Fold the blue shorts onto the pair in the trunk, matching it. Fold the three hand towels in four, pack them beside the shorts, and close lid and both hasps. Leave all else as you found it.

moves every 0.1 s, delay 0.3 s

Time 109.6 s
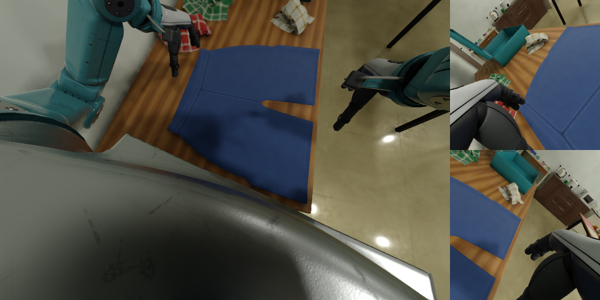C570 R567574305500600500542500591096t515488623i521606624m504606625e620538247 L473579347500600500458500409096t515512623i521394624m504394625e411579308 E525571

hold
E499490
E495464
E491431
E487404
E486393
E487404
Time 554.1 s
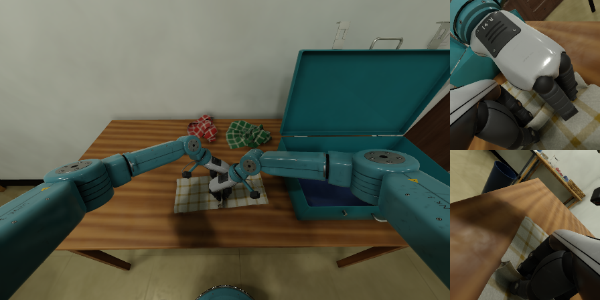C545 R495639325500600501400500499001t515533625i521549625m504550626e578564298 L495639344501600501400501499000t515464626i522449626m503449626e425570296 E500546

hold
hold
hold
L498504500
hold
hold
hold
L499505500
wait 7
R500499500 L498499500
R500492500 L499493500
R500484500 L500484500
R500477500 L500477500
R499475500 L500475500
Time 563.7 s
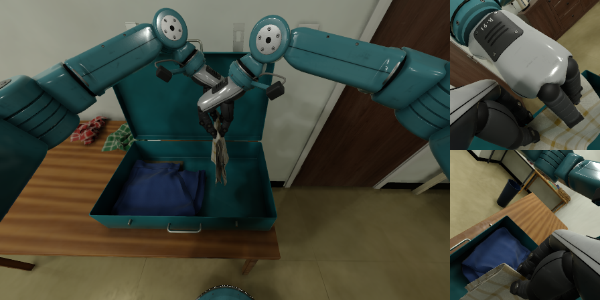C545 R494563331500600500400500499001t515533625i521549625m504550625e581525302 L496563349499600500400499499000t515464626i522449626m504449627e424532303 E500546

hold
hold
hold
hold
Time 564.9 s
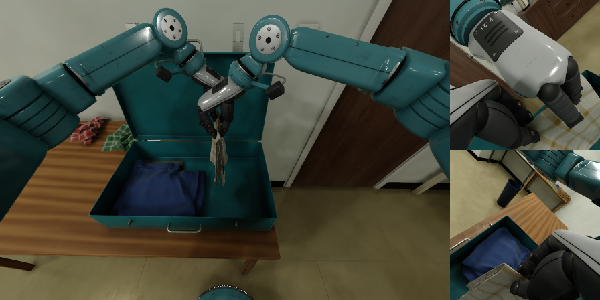C545 R494563331500600500400500499001t515533625i521549625m504550625e580525301 L496563349499600500400499499000t515464626i522449626m504449627e423532303 E500546

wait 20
R506500498 L506500498
R512500496500500499500 L513500496500500499500
R519500493500501498500 L520500493500501498500
R523500492500501498500 L524500492500501497500
R525500492500501497500 L526500491
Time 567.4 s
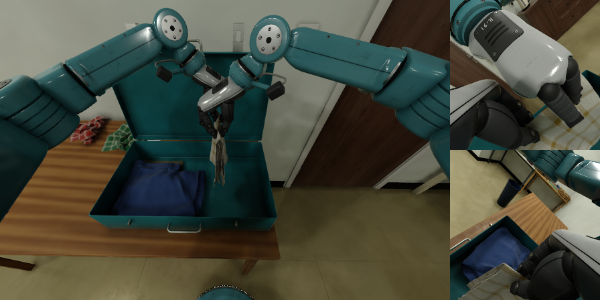C545 R495563330500600500400500499001t515533625i521549625m504550625e582525301 L497563348500600500400500499000t515464626i522449626m504449627e424532303 E500546

R526500492 L527500492500501498500
R527500493500500497500 L528500493500501497500
R527500494500500497500e520496489 L527500494500500497500
R526500495500501497500 L527500495500500497500
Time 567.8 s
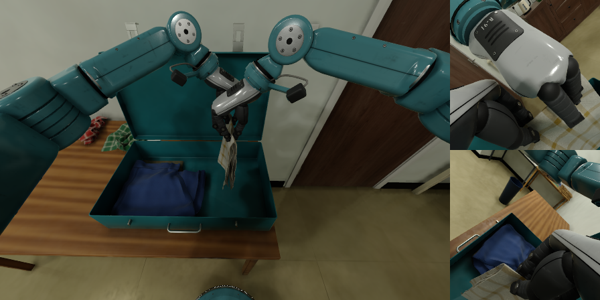C545 R504563327503600500400503500001t515533625i521549625m504550625e589525298 L506563345502600500400502500000t515464626i522449626m504449627e428533304 E500546

R526500496499501497500 L527500496501501497500e518498501
R527500497 L528500497501501497500
R528500499500500498500 L528500499500500497500
R528501499500500497500 L528501499500500497500
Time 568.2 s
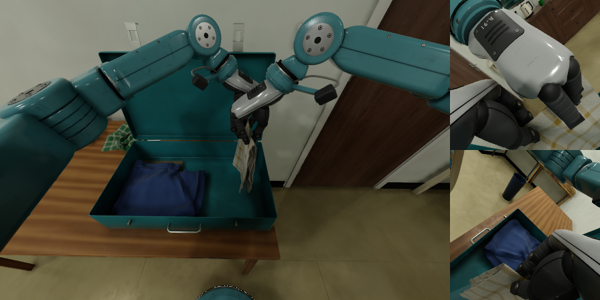C545 R515563325506600500400506501001t515533625i521549625m504550625e598524294 L518563343506600499400506500000t515464626i522449626m504449627e435533305 E500546

R527501500500500497500 L528501499
R527501499500500497500 L528501499500500498500e524495497
R528502499 L528501499500500498500e524492496
R528502499499500498500 L527502500500500497500e525492496
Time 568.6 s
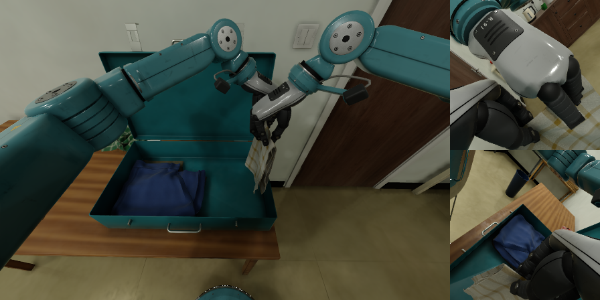C545 R527563324510600500400510501001t515533625i521549625m504550625e605525289 L530563342510599500401510501000t515464626i522449626m504449627e445533305 E500546

R527503500499500497500 L527503500500500497500e525495494
R525506500500500496500 L525506500501500496500e521500495
R521510500500500495500 L521510500501500496500e516504496
R511517500500500496500 L511517500500500496500e503508499
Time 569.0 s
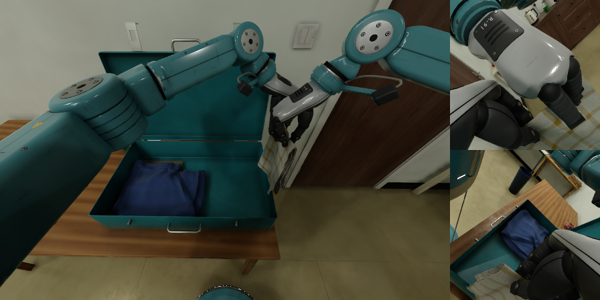C545 R538564324513599500401513501001t515533625i521549625m504550625e611527284 L541564341513599499401513502000t515464626i522449626m504449627e455531303 E500546

R501524500500500497500 L500524500500500497500
R495527500500500497500 L494528501500499497500
R493528500500500497500e496506505 L493528501500500497500
R492527500500500498500e495506506 L493527500500500498500
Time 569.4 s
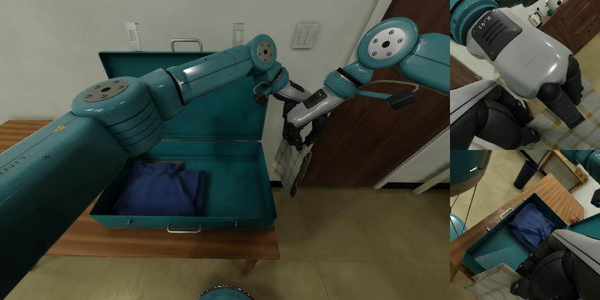C545 R547568324518598500402518501001t515533625i521549625m504550625e615528281 L550568341518598500402518502000t515464626i522449626m504449627e462532302 E500546

R491526500500500498500e495507506 L491527499500500498500
R488525500500500498500e491507509 L488525500500500498500
R484524500500500498500 L484523501500500498500
R482522500500500498500 L482522500500500498500
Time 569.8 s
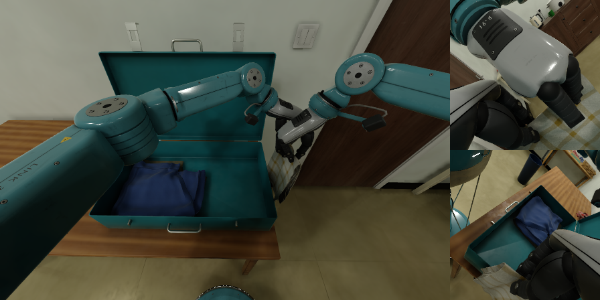C545 R545580324522598500402522501001t515533625i521549625m504550625e614531283 L548580342522598500402522502000t515464626i522449626m504449627e456540303 E500546

R481521501500500498500 L480521500500500498500
R479519501 L479519500500500498500
R478519500501500498500 L478519501500500498500
R478518500 L478519501499500498500
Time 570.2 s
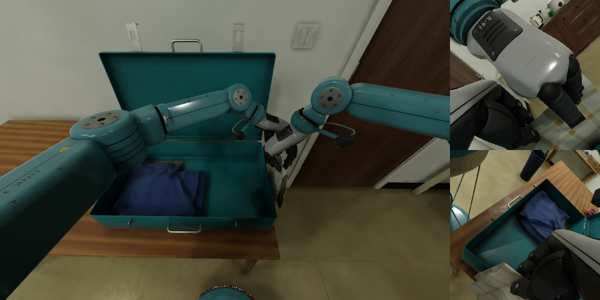C545 R539590324525597499403525501001t515533625i521549625m504550625e609534287 L542590342525597500403525501000t515464626i522449626m504449627e449547304 E500546

R478518500500500498500 L479519501
R479519500 L479519500500500499500
R480520500500500499500 L479519500500500498500
R480519500500500499500e481506510 L480520500
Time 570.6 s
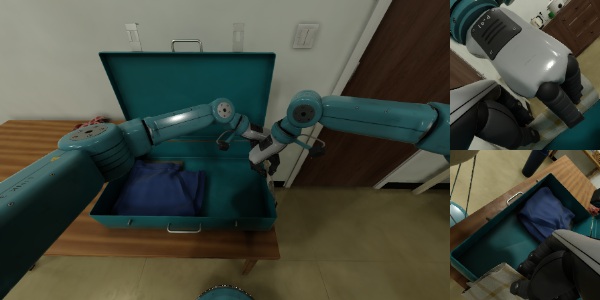C545 R530598324528596500404528501001t515533625i521549625m504550625e602538293 L533598342528596500404528501000t515464626i522449626m504449627e439554303 E500546

R480519501 L480520501
R480520500501500499500 L480520501500500499500
R480520500501500498500 L480519500500500498500
R481517500 L482518500
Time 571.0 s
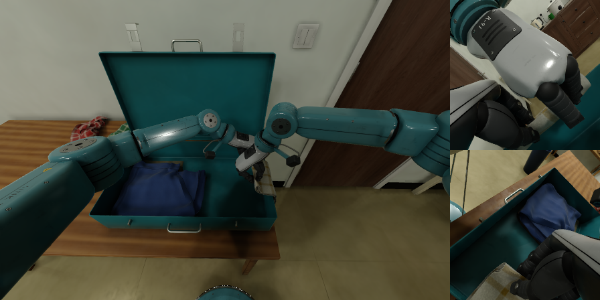C545 R521606324530595499405530501001t515533625i521549625m504550625e594541297 L524606342530595500405530501000t515464626i522449626m504449627e432560301 E500546

R484515500500500499500 L484515500
R488512500 L488512500
R491509500 L491509500500500499500
R495505500 L495505500
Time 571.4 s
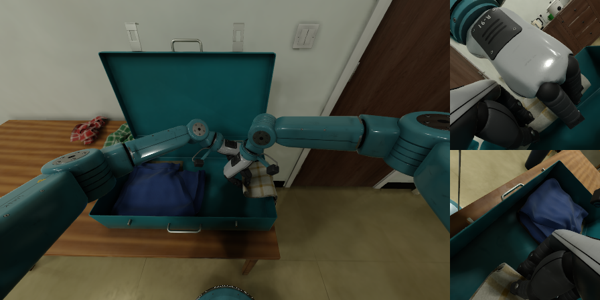C545 R513614324532595500405532501001t515533625i521549625m504550625e585545300 L516614342532595500405532501000t515464626i522449626m504449627e427566298 E500546

hold
hold
hold
hold
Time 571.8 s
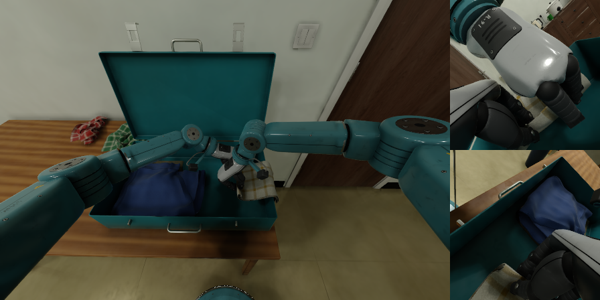C545 R509618324532595499405532502001t515533625i521549625m504550625e581547301 L512618342533594500406533501000t515464626i522449626m504449627e424568296 E500546

hold
hold
hold
hold
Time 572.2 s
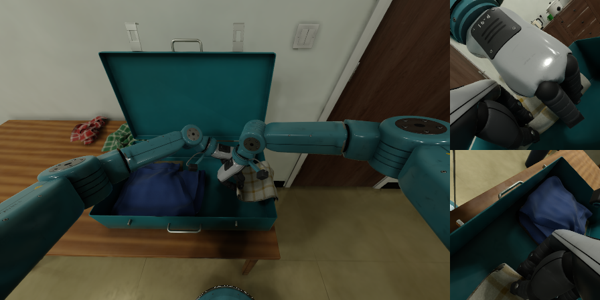C545 R509618324532595499405532502001t515533625i521549625m504550625e581547301 L512618342533595500405533501000t515464626i522449626m504449627e424568296 E500546

hold
hold
hold
hold
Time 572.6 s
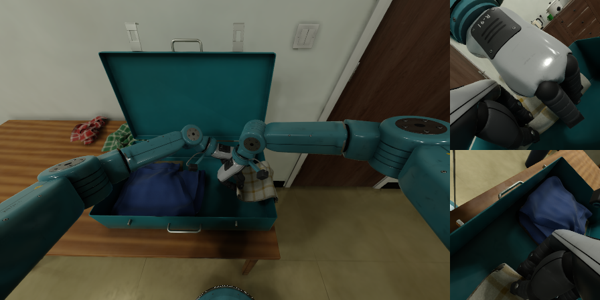C545 R509618324532595500405532502001t515533625i521549625m504550625e581547301 L512618342533595500405533501000t515464626i522449626m504449627e424568296 E500546

hold
hold
hold
hold
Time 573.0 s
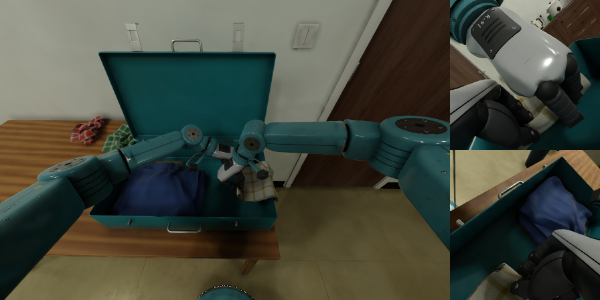C545 R509618324532595500405532502001t515533625i521549625m504550625e581547301 L512618342533595500405533501000t515464626i522449626m504449627e424568296 E500546

hold
hold
hold
hold
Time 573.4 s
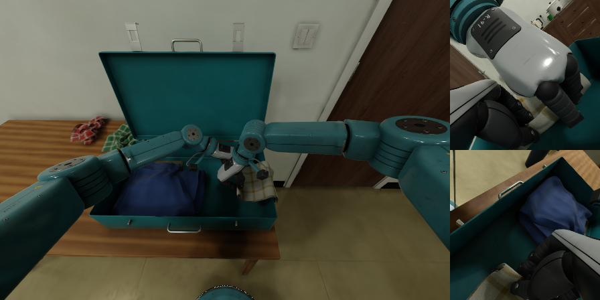C545 R509618324532595500405532502001t515533625i521549625m504550625e581547301 L512618342533595500405533501000t515464626i522449626m504449627e424568296 E500546

R498502500 L497502500
R495504501500500499500 L494504501e497499500
R491507501 L491507501
R489508500500500499500 L489508501500500499500
R488509500 L488509499
R488508500500500499500 L488508500500500499500
R488508500 L488508501
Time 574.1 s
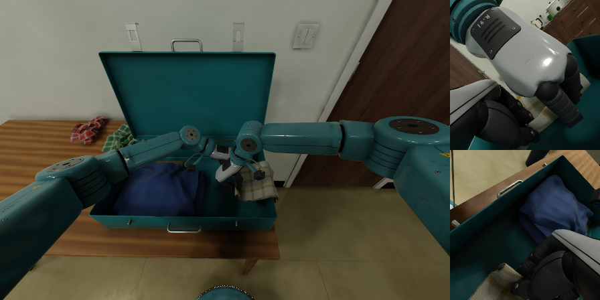C545 R507620324533594499406533502001t515533625i521549625m504550625e579548302 L510620342533595500406533501000t515464626i522449626m504449627e423568296 E500546

R488508500500500499500 L488509501500500499500
R488508501500500499500e485501502 L488508500
R488508500 L488508500500501499500
R488508500501500499500 L488508500
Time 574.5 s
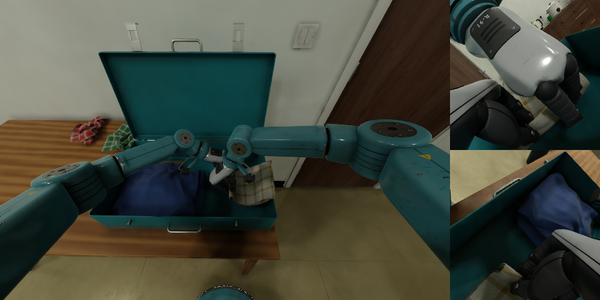C545 R502623324534594499406534501001t515533625i521549625m504550625e573550303 L505623342534594500406534501000t515464626i522449626m504449627e420571294 E500546

R488508500 L488508500500500499500
R487508500 L487508500
R488508500 L487508500
R488507500500499499500 L488507501
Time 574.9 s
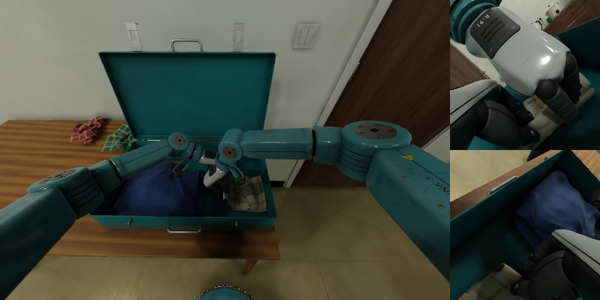C545 R497627324536593499407536501001t515533625i521549625m504550625e567552303 L500627342535594499406535502000t515464626i522449626m504449627e418573292 E500546

R488507500 L488507501500500499500
R487507500 L487508500
R487507500 L487508500
R489506501 L489506500
